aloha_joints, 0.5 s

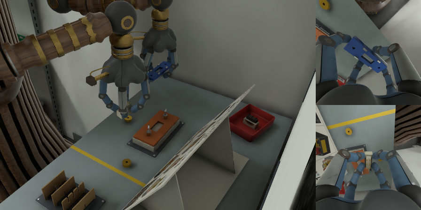R joints -37 -33 26 132 14 -102 -61, 319 -270 938, 0 0 -100, 20 98 0, 32, tips 0 -26 178, 26 2 178, 1 25 178, -26 -2 178. L joints -13 4 -22 101 1 -105 -9, 480 -30 911, 0 1 -100, -71 71 1, 43, tips 0 31 179, 78 0 179, 0 -31 179, -77 0 179. Torso joints 597. Base. Camera 246 -990 1485, 19 78 -60, 97 -22 2
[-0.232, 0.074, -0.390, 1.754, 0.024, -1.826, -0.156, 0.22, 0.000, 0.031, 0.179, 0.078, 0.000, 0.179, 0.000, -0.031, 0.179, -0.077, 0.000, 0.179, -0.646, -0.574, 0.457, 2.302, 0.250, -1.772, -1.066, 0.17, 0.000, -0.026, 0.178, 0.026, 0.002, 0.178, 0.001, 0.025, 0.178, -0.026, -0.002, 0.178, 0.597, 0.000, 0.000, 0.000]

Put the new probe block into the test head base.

[-0.232, 0.072, -0.391, 1.759, 0.023, -1.828, -0.155, 0.14, 0.001, 0.021, 0.175, 0.062, 0.002, 0.178, 0.000, -0.018, 0.173, -0.062, 0.002, 0.178, -0.770, -0.341, 0.621, 2.103, 0.196, -1.815, -1.322, 0.09, 0.000, -0.018, 0.174, 0.013, -0.006, 0.172, -0.003, 0.014, 0.173, -0.014, 0.003, 0.173, 0.597, 0.000, 0.000, 0.000]
